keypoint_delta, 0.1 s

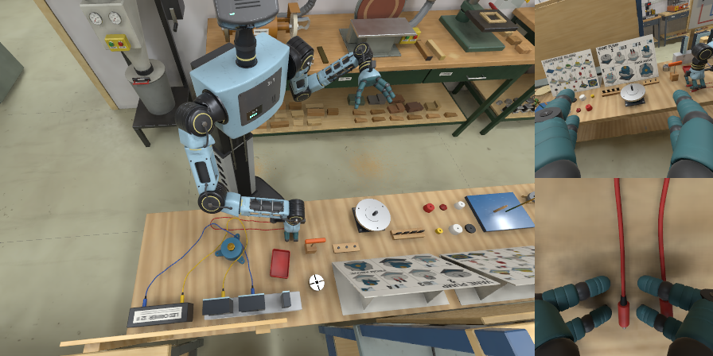R 112 1058 353, -2 100 0, -2 0 100, 26, tips 19 -21 109, 19 21 109, -19 21 108, -19 -21 108. L 441 689 772, 12 31 -94, -97 22 -5, 112, tips 19 66 131, 19 -66 131, -19 -66 131, -19 66 131. Base. Camera 1051, 1 86 51, 100 -1 0

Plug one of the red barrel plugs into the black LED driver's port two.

R500502500500501505500501496t500500500i500500500m500500500r500499500 L500500500 B500500500
